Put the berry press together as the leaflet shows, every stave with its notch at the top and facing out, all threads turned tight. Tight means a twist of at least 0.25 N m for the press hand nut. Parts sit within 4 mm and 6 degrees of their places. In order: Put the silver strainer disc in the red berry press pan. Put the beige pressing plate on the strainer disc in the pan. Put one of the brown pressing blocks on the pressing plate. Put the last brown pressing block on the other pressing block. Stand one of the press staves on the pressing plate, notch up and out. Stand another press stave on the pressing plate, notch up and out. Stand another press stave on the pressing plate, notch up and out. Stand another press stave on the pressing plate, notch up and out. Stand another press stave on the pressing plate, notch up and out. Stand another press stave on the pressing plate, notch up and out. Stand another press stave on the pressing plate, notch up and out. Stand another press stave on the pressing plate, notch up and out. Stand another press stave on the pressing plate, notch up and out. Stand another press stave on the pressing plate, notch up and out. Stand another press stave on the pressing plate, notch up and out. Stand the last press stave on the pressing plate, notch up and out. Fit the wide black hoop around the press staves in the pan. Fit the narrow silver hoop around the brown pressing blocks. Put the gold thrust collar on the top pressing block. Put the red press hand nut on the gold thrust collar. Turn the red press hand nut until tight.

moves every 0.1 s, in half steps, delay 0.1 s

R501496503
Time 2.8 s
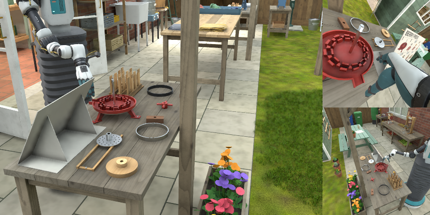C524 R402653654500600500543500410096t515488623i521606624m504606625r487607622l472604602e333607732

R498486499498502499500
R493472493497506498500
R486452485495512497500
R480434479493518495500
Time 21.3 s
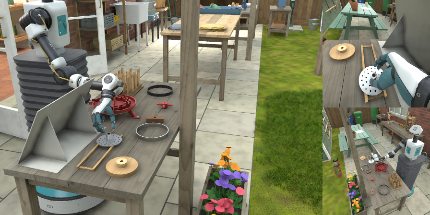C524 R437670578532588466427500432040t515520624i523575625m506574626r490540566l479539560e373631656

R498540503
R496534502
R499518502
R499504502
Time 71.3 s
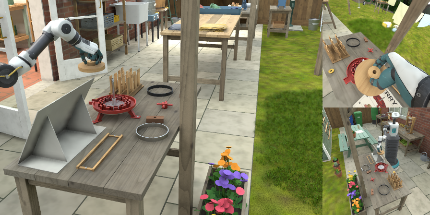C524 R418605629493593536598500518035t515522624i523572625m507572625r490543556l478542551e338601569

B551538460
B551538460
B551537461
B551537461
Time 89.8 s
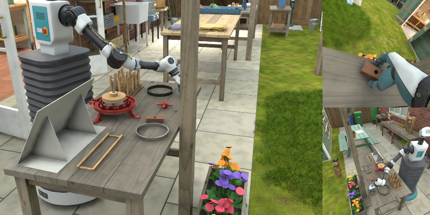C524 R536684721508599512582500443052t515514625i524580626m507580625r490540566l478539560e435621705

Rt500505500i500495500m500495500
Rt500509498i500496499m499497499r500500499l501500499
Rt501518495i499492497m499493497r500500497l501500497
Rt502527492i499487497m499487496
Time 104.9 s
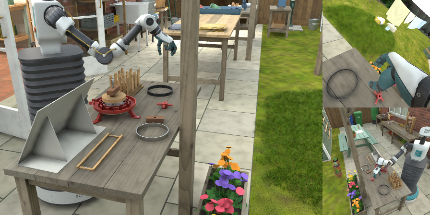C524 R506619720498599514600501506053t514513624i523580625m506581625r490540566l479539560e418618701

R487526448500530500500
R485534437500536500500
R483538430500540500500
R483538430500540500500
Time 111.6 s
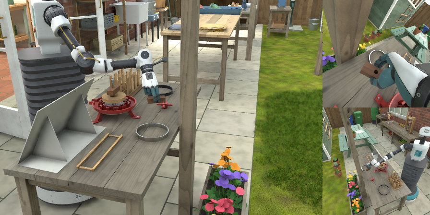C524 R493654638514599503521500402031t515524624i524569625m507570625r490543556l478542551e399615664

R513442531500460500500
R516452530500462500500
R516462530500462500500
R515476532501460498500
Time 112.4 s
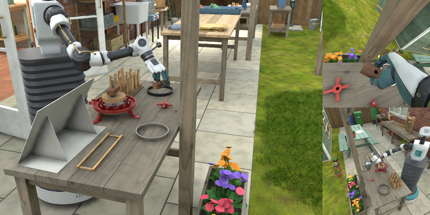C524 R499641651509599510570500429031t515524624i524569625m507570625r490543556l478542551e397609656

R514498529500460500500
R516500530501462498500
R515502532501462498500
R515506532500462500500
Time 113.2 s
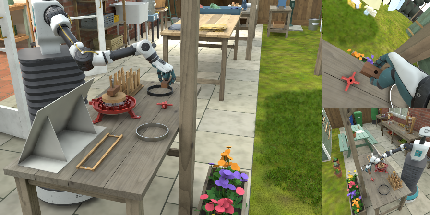C524 R506644663503599514598500478031t515524624i524569625m507570625r490543556l478542551e401610661

R513510531498464499500i499491498
R510508524500470500500
R506504519500478500500
R502500511500488500500
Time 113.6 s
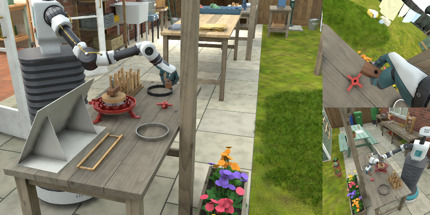C524 R509647669499599514600500502031t515524624i524570625m507570625r490543556l478542551e405611666

hold
hold
R496494499
hold
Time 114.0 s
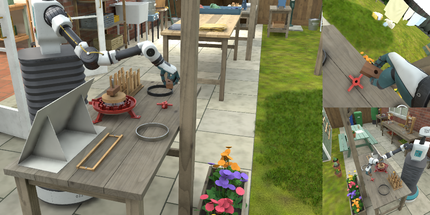C524 R509648670499599514600501506031t515524624i524570625m507570625r490543556l478542551e406611666

R497486501e502490501
R497470501e501476503
R499452502t502518496e502460504
R496442502e502452504
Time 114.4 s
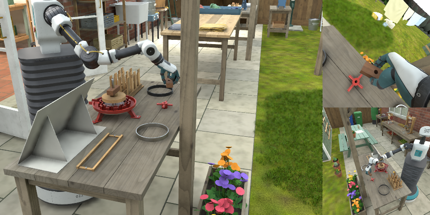C524 R509644669499599514600500506031t515524624i524570625m507570625r490543556l478542551e406607666

R496446502e502452504
R496452502e502454504
R496458502e501458506
R497458501e502456504
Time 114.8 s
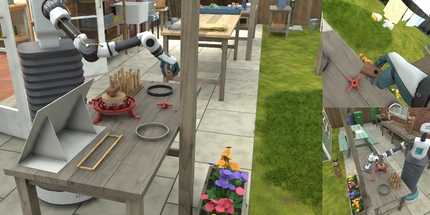C524 R509634670499599514600500506031t516524624i524570625m507570625r490543556l478542551e406597667

R497458501t501517495m499492497e502456504
R497456501t501517496e502456504
R496458502i499492499e502458504
R496468502i499491498e501462506
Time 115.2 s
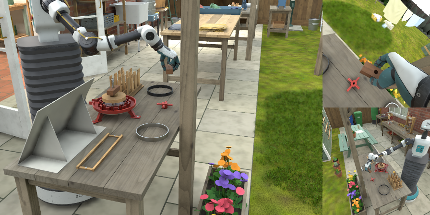C524 R509626669499599514600500506031t516524624i524569625m506569625r490543556l478542551e406590667

R498482503e501474506
hold
hold
hold
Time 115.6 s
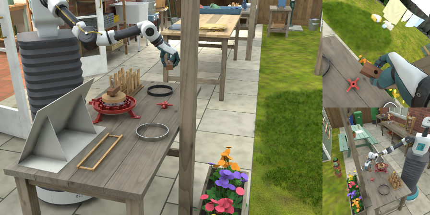C524 R509623670499599514600500506031t516523624i523569625m506569625r490543556l478542551e406585668

hold
hold
B496504494
B488511482
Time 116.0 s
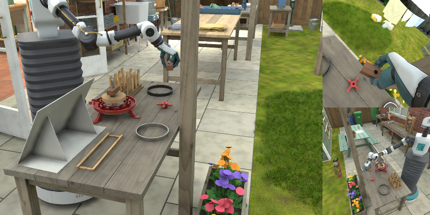C524 R509623670499599514600500505031t516523624i523569625m506569625r490543556l478542551e405586668

R492490502 B479521468
B471530456
B465536446
B461540440
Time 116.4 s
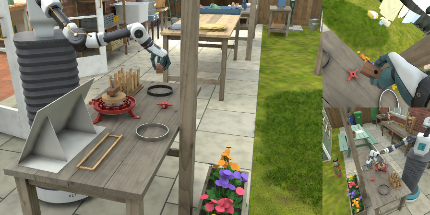C524 R488623657500599514600501495031t516523624i523569625m506569625r490543556l478542551e378585665

B461541439
B463539442
B468534449
B474527458
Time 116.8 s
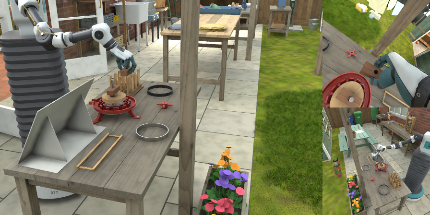C524 R446621641503599514597500478031t516523624i523569625m506569625r490543556l478542551e343585669

B483518472
B492509487
hold
hold
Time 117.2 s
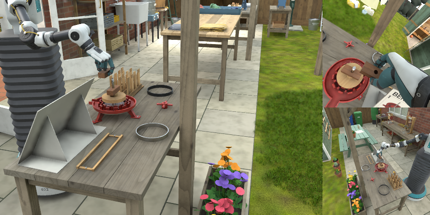C524 R429622637504599514596500471031t516523624i523569625m506569625r490543556l478542551e333585671

hold
hold
hold
Rt500517496i499492498m500493498
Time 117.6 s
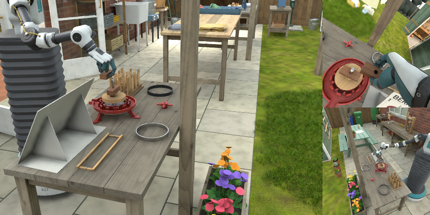C524 R431623637504599514596501471031t516523624i523569625m506569625r490543556l478542551e333585671

hold
hold
hold
hold
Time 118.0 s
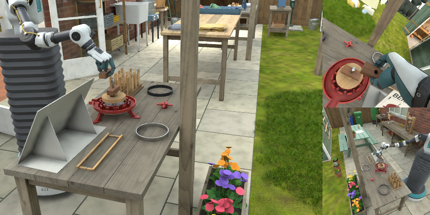C524 R430622637504599514596500471031t515524624i523569625m506570625r490543556l478542551e333585671

R496506502
R493516503
hold
R496502502
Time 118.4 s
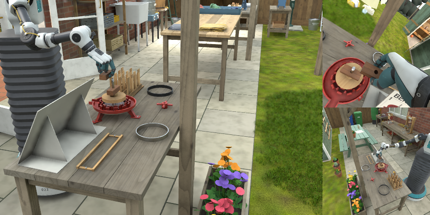C524 R430625637503599514596501471031t514524624i523569625m506570625r490543556l478542551e332586671

hold
hold
hold
R504496527t502516496
R513496552
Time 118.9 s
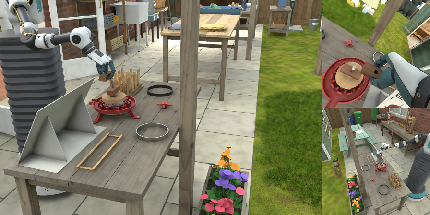C524 R430625638504599514596501471031t514524624i523569625m506570625r490543556l478542551e332587672

R520498574
R521500580
R514512561
R508522534501500498500
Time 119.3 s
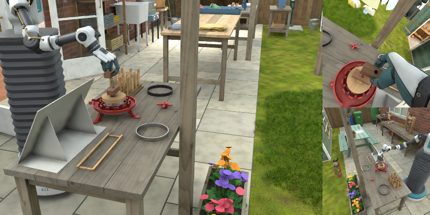C524 R434626652504599514596500471031t515523624i523569625m506570625r490543556l478542551e334592677

R501526513
R498522503
R497520501
R498524503
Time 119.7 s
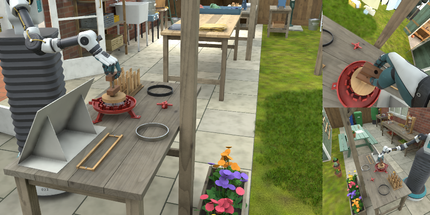C524 R435633654504599514596500471031t515523624i523569625m506570625r490543556l478542551e334595680

R498538503
R498548503
R499544502
R499528502
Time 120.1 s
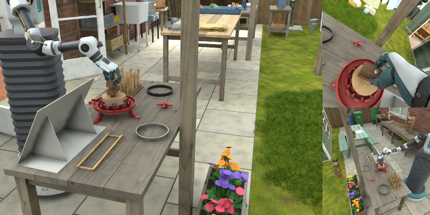C524 R435642654504599514596500471031t515523624i523569625m506570625r490543556l478542551e335597683

R497510501
R496500502
hold
hold
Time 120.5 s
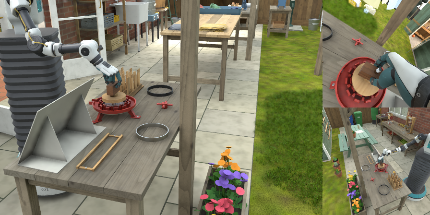C524 R435644654504599514596500471031t515523624i523569625m506570625r490543556l478542551e335598684

Rt501512497i500494499m500494498
Rt500504499i500498499m500498499
Rt500499500i500501500m500501500
Rt500497500i500503500m500503500
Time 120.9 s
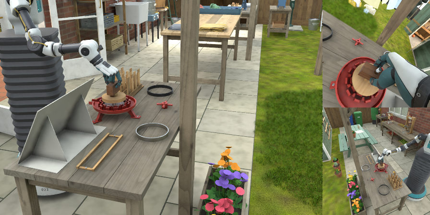C524 R435644654504599514596500471033t515522624i524570625m506570625r490543556l478542551e335598684

Rt500495500i500505500m500505500
Rt500490500i500511500m500510500r500498504l501498502
Rt500492500i500508500m500508500r500499503l500499503
Rt500495500r500498507l501498506
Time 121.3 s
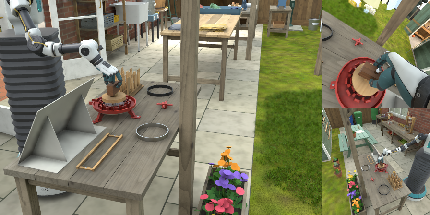C524 R435644654504599514596500471050t515514624i524579625m506579625r490542558l478540553e335598684

Rt500499500r500499504l500499504
hold
Rr500500502l500500502
Rr500500502
Rr500500502
Rr500500502l501500502
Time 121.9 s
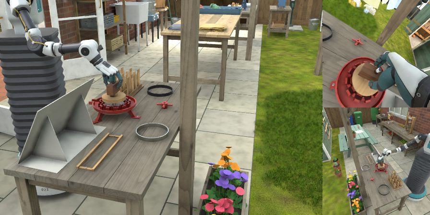C524 R435644654504599514596500471053t515513624i524580625m506580625r490541564l478540558e335598684

R499492502
R499478502
R499458502499502502500r500499501
R498436503
R498422503
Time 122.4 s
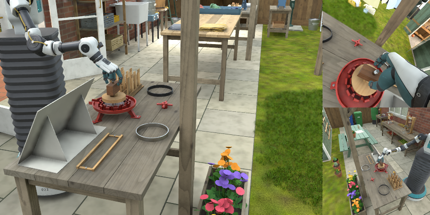C524 R435639654504599514595501470053t515513624i524580625m506580625r490541566l479539559e335597683

R498430503
R499448502
R499472502
hold
